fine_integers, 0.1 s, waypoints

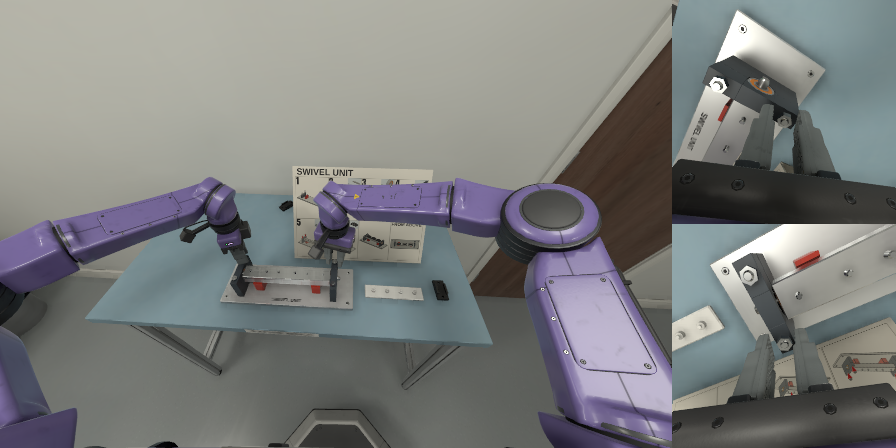R 506 9 962, 0 0 -100, 29 96 0, 23. L 517 275 963, 0 0 -100, 95 32 0, 23. Base. Camera 131 1 1481, 71 1 -71, 1 -100 0
50590,851,96242,-4568,-31057,1,2299,51709,27531,96251,18301,25523,73,2299,0,0,0

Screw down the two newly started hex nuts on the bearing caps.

50507,764,96126,-860,-31388,22,0,51727,27544,96131,15091,27559,65,0,8,-1,-4
